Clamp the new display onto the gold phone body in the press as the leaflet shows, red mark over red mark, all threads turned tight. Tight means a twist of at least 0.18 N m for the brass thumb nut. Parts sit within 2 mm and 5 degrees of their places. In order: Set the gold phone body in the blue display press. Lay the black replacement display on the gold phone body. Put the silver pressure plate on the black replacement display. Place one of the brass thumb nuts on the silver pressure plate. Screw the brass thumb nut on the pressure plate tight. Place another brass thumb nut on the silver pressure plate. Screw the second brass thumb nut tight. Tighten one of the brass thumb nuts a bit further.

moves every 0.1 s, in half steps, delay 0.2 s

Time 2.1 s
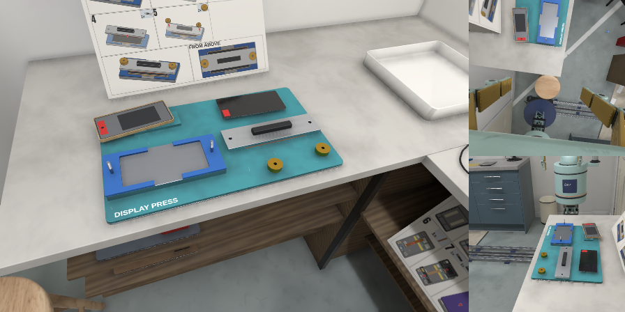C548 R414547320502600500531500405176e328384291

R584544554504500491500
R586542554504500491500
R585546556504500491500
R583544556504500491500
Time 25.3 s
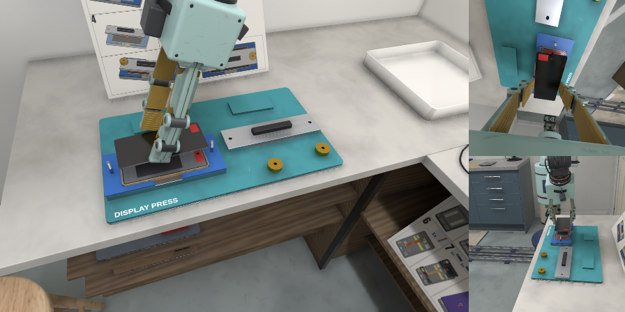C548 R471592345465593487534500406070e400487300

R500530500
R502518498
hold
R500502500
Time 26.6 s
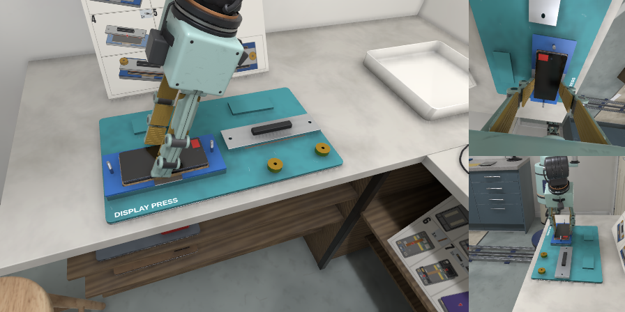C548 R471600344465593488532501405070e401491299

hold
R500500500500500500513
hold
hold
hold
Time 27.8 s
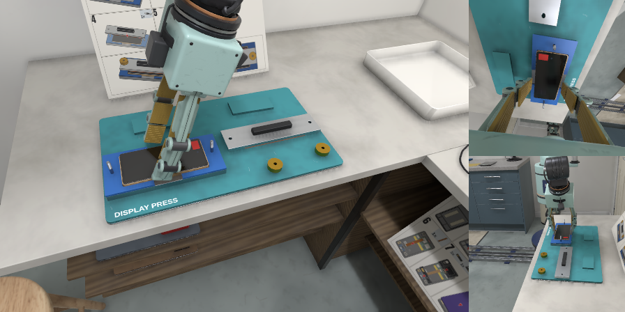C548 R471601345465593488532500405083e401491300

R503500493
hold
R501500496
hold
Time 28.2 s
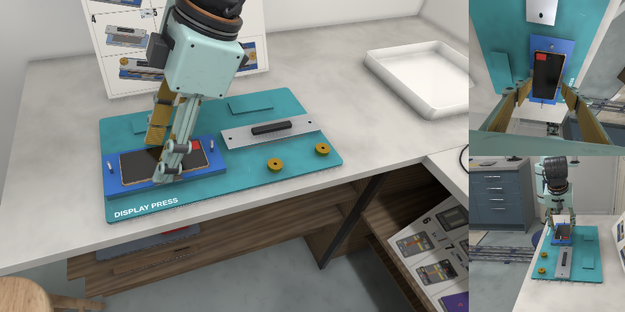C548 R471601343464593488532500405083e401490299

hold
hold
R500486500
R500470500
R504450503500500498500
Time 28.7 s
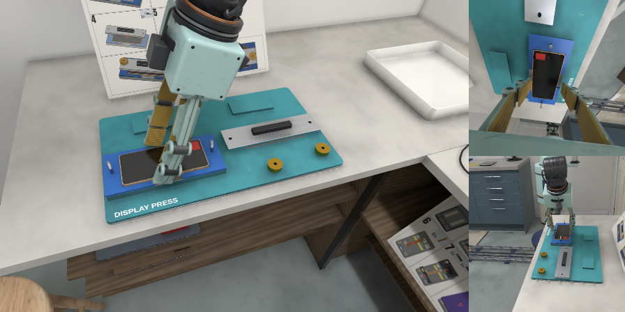C548 R471599343464593488532500405083e401490299

R513444506501500494460
R533454518504500489460
R557476531508500481460
R581494544509500471500
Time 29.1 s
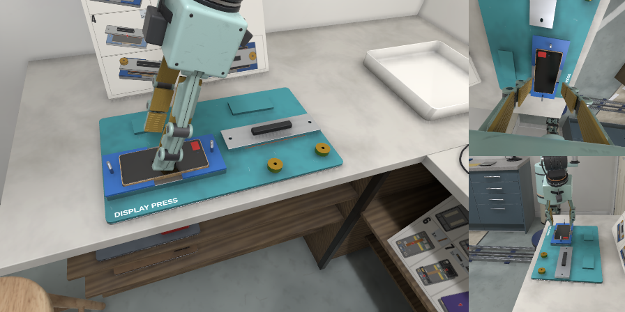C548 R474590344469594490532500405083e400484298

R596500550511500463463
R604502556514500460500
R607506559516500458500
R607502559516500456500
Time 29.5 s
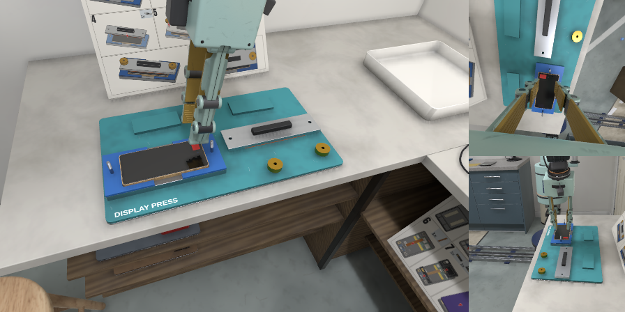C548 R495589355491600497532500405036e400488300

R607498557514500456500
R604502556514500456500
R596506550514500460500
R574514540512500468500
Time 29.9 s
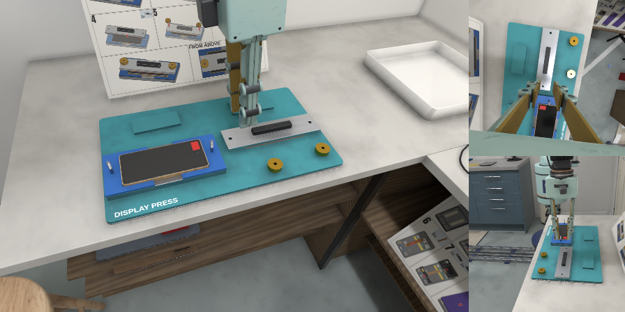C548 R513589364514599504532499405036e399491302

R554524528509500475500
R532522516507500483500
R515514509
R506508501
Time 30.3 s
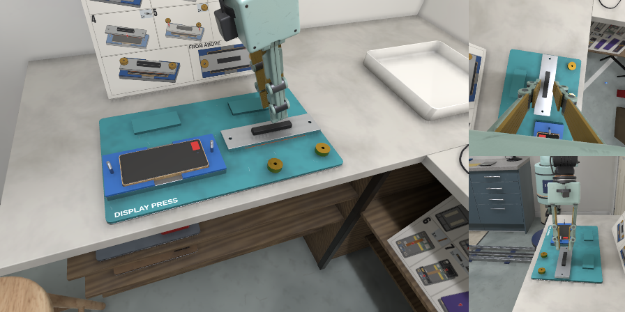C548 R524593370529595510532500405036e399494304

R502504500
hold
R500502500
hold
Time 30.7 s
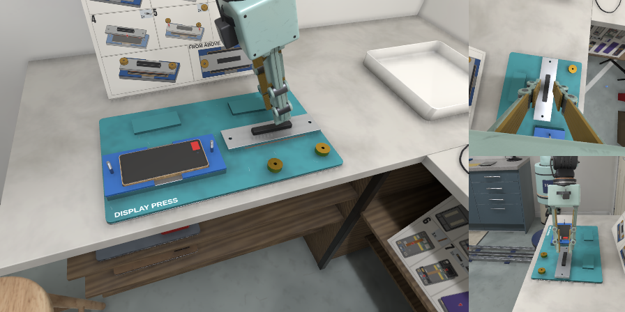C548 R525594370531595510532500405036e399492303

hold
R500512500
R498524500500500502500
R500536500
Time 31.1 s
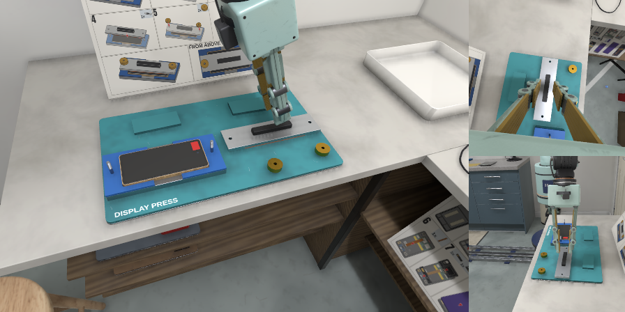C548 R525594370531595510532500405036e399491303

R500536498500500502500
R500530498
R500524500
hold
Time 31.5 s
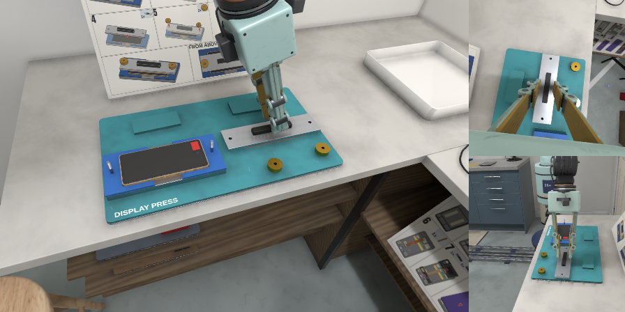C548 R525601370529595510532500405036e400497304

hold
R500498500
R500500500500500500464
hold
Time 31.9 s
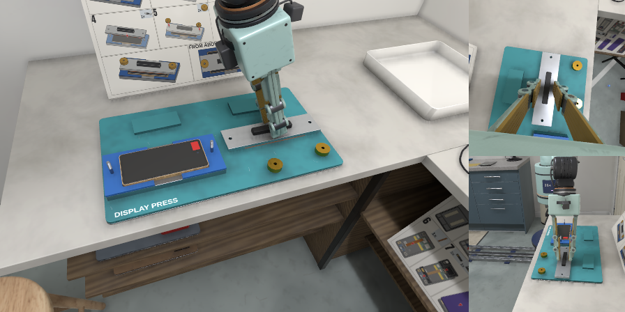C548 R524603370529595510532500405036e400498304

hold
hold
hold
hold
hold
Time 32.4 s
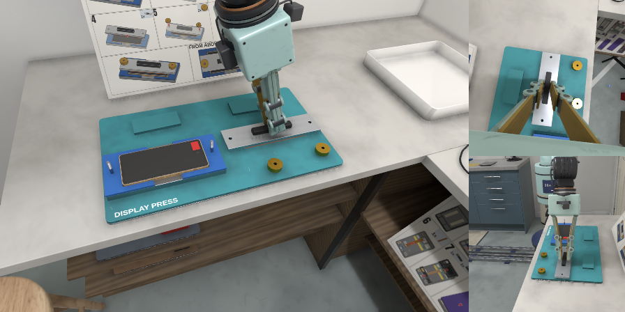C548 R525603370529595510532500405016e400498304

hold
R500486500
R500470500
R496440499
R491422496
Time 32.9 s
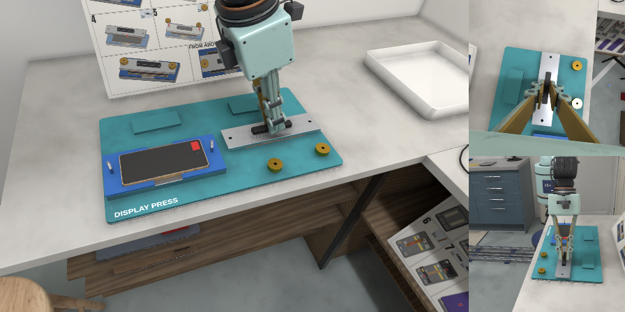C548 R525599370530595510532500405015e400496303

R474430487
R457448478
R442474471
R429484464
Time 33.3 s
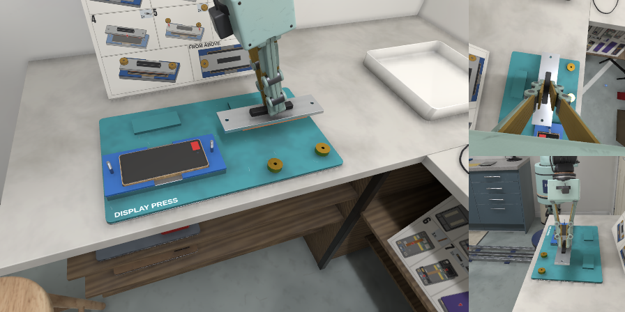C548 R520588368530595511532500405015e396477302

R420494461
R410498457
R401498451
R396496448
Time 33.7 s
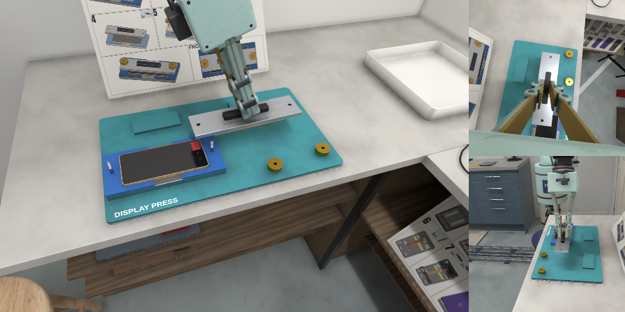C548 R504586360532594512532501405015e387452297

R396498448
R401498453
R410502457
R429508464
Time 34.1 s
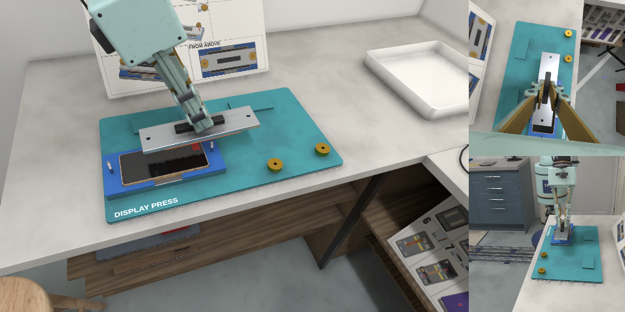C548 R483586350532594512532501405015e377433293

R452514475
R476518487
R491516494
R500510498
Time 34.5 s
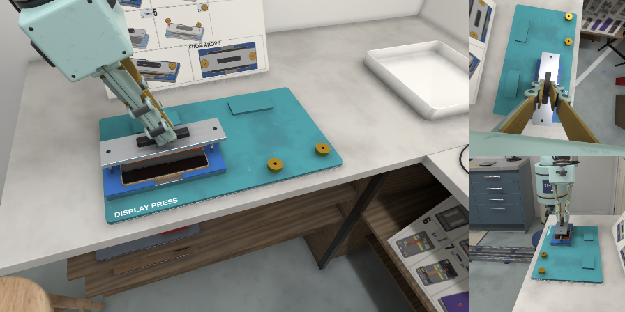C548 R472588345530595511532500405015e373427291

hold
R500498500
hold
hold
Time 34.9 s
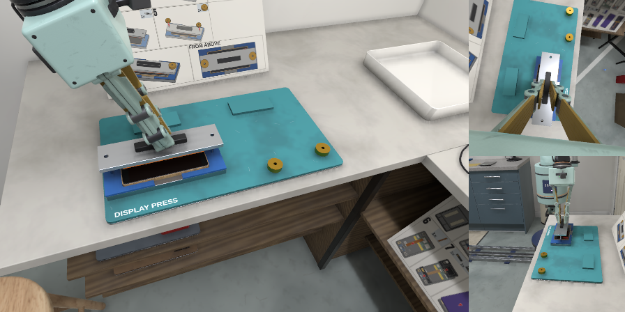C548 R472590345529595510532500405015e374428292

R498504500
R498508500
R498514500
R498512500
R500514500
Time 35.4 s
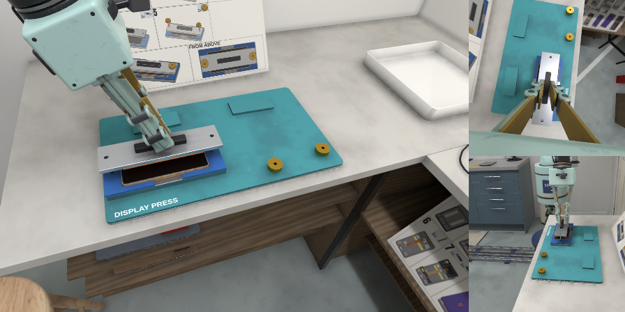C548 R471591345529595510532500405015e374429292

R500514500
R500514500
R500514500
R500512500
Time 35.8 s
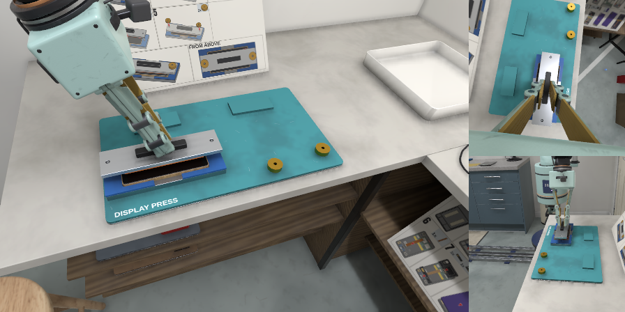C548 R471595345529595510532500405015e376431293

R500510500
R500504500
hold
hold
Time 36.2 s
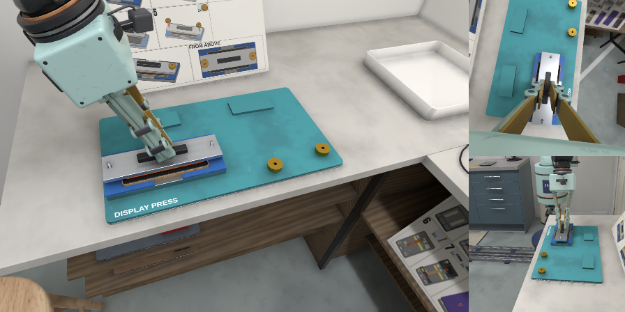C548 R472597345529595510532500405015e376432293

R500502500500500500512
hold
hold
hold
hold
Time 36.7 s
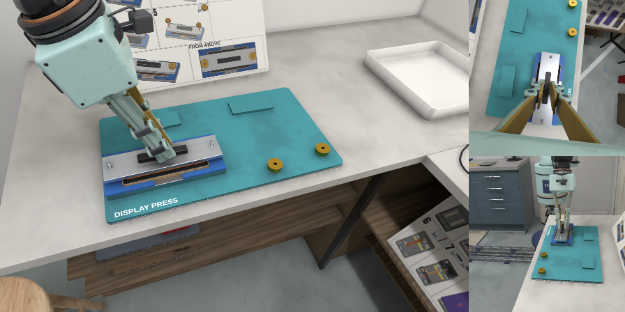C548 R472598345529595510532500405027e377433293

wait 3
R500488500
R500474500500500500516
R506458501
R518458503500498500500
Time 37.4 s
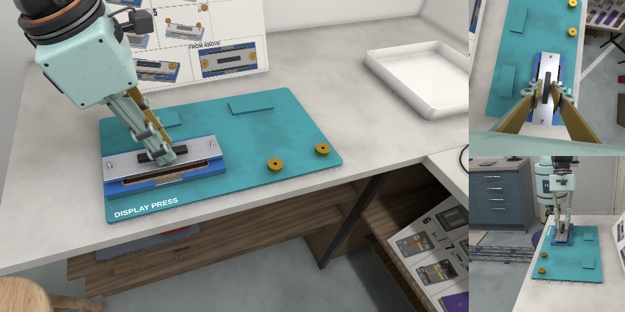C548 R472596345529595510532500405028e376431293

R542472506500494498500
R565488510503490496500
R589500514503488494500
R603500515503488493500
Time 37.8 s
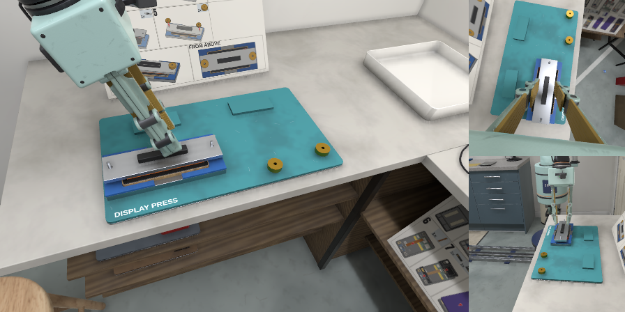C548 R477589346530595511535500406044e377431291

R609500516505488493500
R611500517506486491500
R610500519506486489500
R610500518506486489500
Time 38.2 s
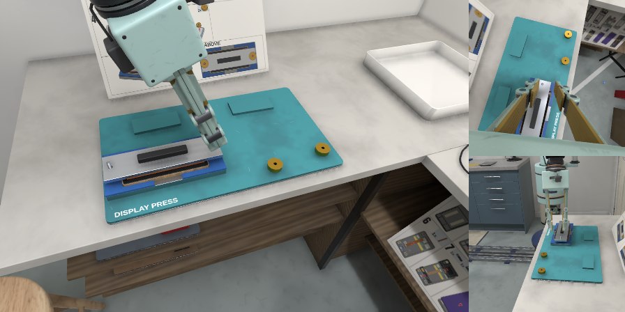C548 R501589349531594516544501410044e387445290

R611500517506486489500
R611502517506486487500
R609502516508486487500
R606502520508486487500
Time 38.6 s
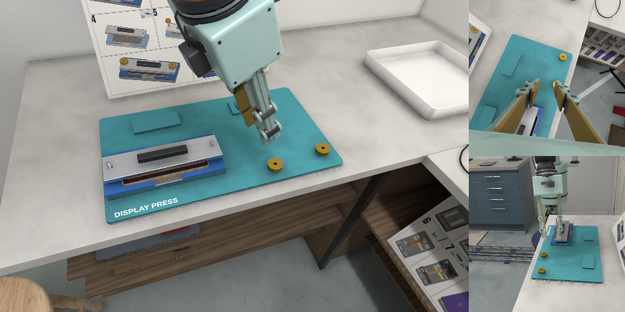C548 R521589352532592520552500415044e398464288

R597506516508488489500
R581512515506490489500
R563520512506494489500
R545532510506496491500
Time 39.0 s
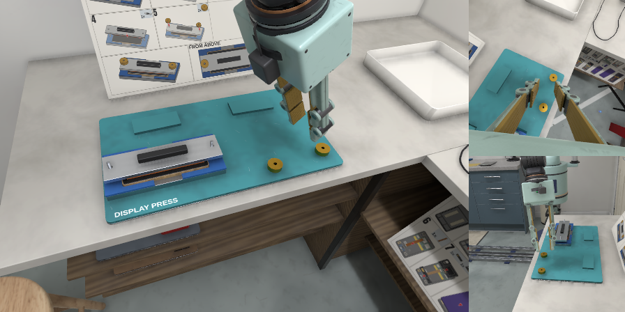C548 R540589355534591526560500420044e407490286

R527534507
R515524505
R507512503
hold
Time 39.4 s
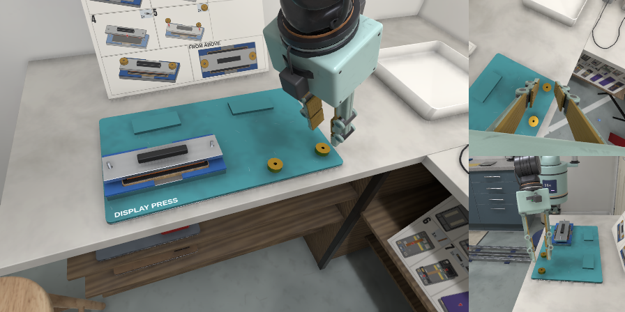C548 R548595356535589528562500422044e410505286

R502504500
hold
hold
hold
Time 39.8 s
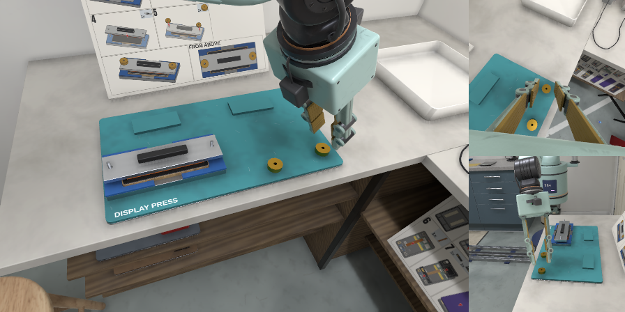C548 R548596356537588529562500421044e410504286

R500510500
R500522498
R500534498
R500536498
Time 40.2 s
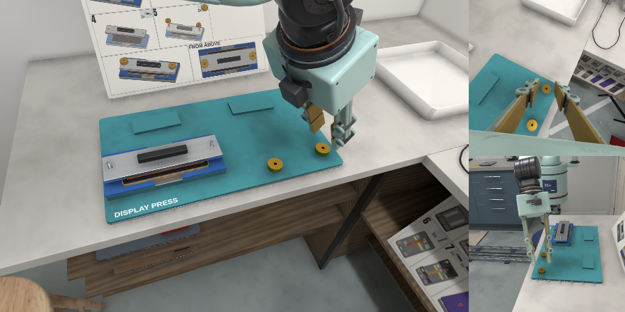C548 R548598356537588529562500421044e410505286

R500532500
R500524500
R500510500
hold
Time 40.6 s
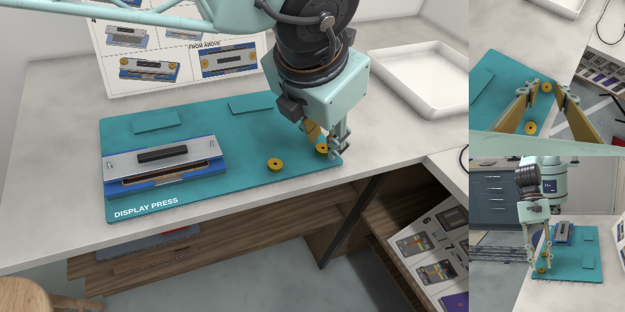C548 R548604356537588529562500421044e410509286

hold
R500500500500500500460
R500500500500500500460
R500500500500500500460
hold
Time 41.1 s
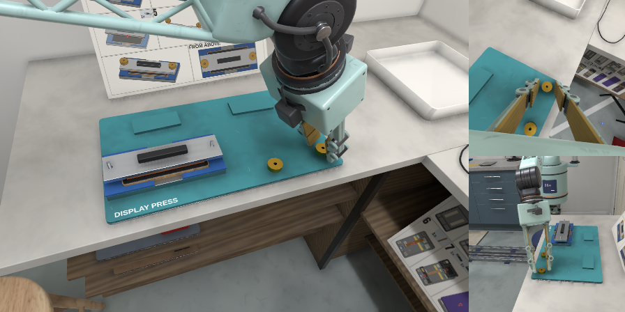C548 R548605356537588529562500421044e410508286

R500500500500500500468
hold
hold
hold
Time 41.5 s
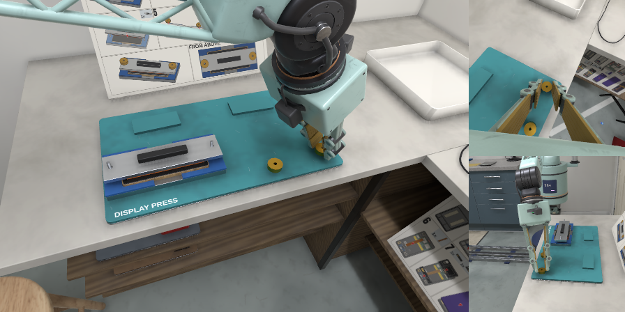C548 R548605356537588529562500421028e410508286

R500486500
R500470500
R498442500
R496430499498496502500
R486432497498488502500
R472448497495480503500
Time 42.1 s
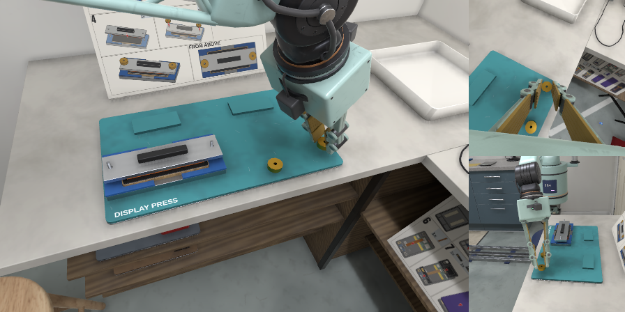C548 R548597356537588529562500422028e409501286

R452474495493464505500
R436488494490450508500
R425498490490442510500
R416498491490436510500
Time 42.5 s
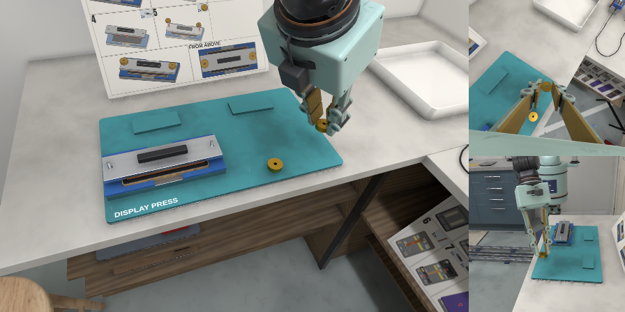C548 R541588355531590532576497435028e408489284

R414498492492434511500
R414500492496432511500
R414502492500432510500
R416500493504432509500
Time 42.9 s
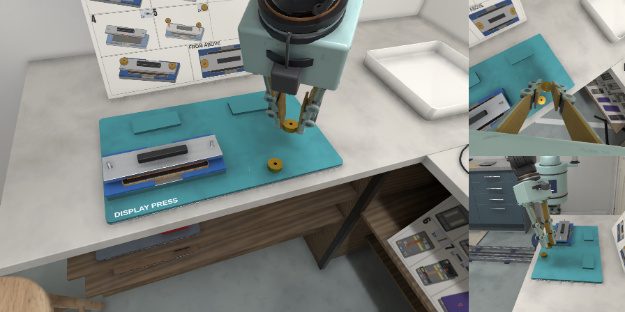C548 R523588353510593536598497480028e407482281

R416500493506434509500
R418500491508436510500
R425500490509440508500
R434502492509448508500
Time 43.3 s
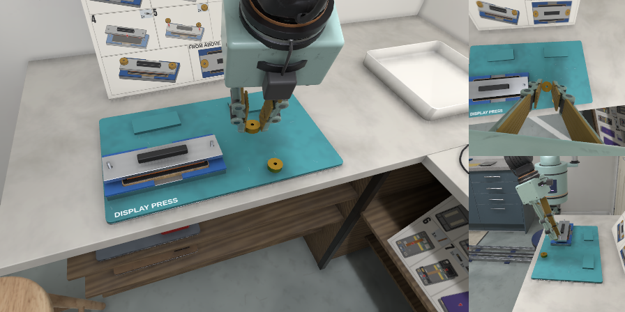C548 R508588352493592539598499520028e407479278

R452510495507462507500
R468516496505474507500
R482518497503486505500
R492518499
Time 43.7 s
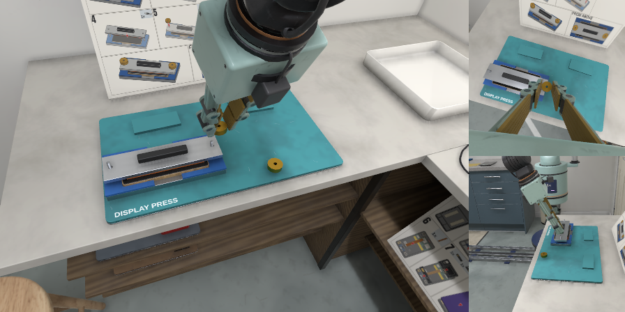C548 R496589351477589539586499551028e408482278

hold
hold
R500500500
hold
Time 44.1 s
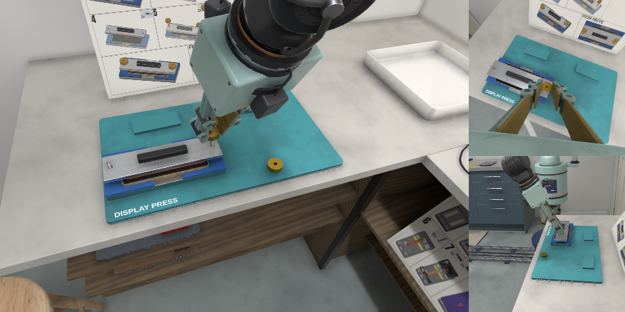C548 R495591351475589539585500553028e409484278

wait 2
R500504500
R500508500
R500510500
R500510500
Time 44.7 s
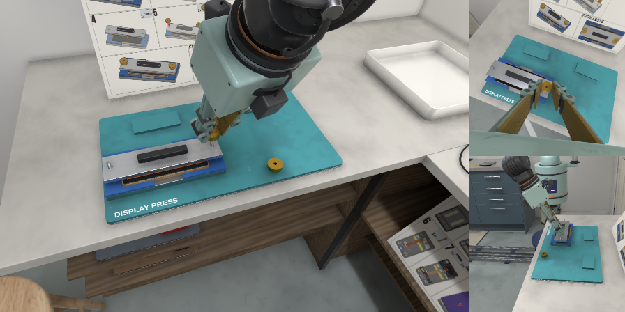C548 R495592351475589539585500553028e409485278

R500510500
R500510500
hold
hold
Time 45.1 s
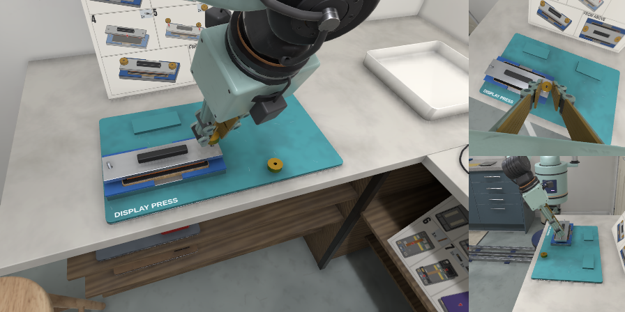C548 R495594351475589539585500553028e409486278

hold
R502504500
R502508500
R500510500
R500508500502500500514
